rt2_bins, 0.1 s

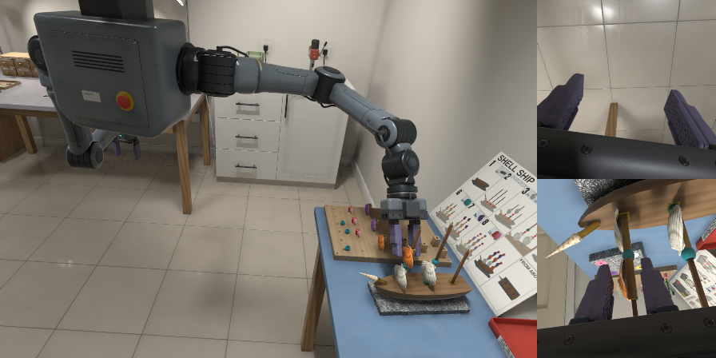R -116 -775 912, -61 -20 -77, 32 -95 0, 33. L 414 369 710, 0 0 -100, 0 100 0, 94. Base. Camera -758 -571 1430, 84 18 -51, 25 -97 6

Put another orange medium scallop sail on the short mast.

0 144 131 125 129 127 126 164 128 128 128 128 128 128 0 128 128 128
